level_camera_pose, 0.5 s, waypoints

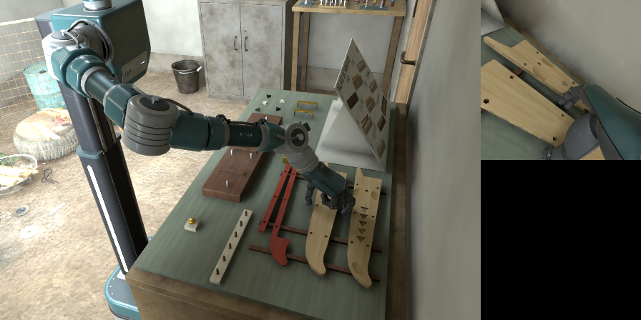R 194 666 704, 0 100 0, 94 0 -33, 76, tips 15 1 124, 24 92 126, 7 92 125, -10 40 66, -22 39 60. Base. Camera 700, -3 59 81, 100 4 0
R549667426500600500594500467076t500500500i500500500m500500500r500500500l500500500 B500500500

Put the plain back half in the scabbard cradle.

R549668426500600500594500467069t500505500i500497500m500496500
